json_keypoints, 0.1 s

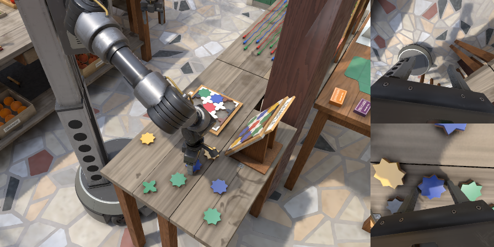R 363 -435 819, 0 0 -100, -51 -86 0, 73. L 319 379 983, 0 0 -100, 95 -30 0, 80. Base. Camera 192 -1136 1879, 13 65 -75, 98 -19 0
{"right": {"points": [363.4, -434.8, 938.8, 386.5, -395.2, 818.6, 339.7, -475.0, 818.9]}, "left": {"points": [319.3, 379.2, 1103.5, 366.3, 363.6, 983.4, 271.3, 393.8, 983.6]}, "base": [0.0, 0.0, 0.000]}

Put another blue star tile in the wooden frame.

{"right": {"points": [363.3, -434.8, 938.6, 380.9, -404.7, 818.5, 345.3, -465.4, 818.8]}, "left": {"points": [319.3, 379.5, 1103.4, 366.4, 363.9, 983.3, 271.3, 394.0, 983.5]}, "base": [0.0, -0.1, 0.000]}
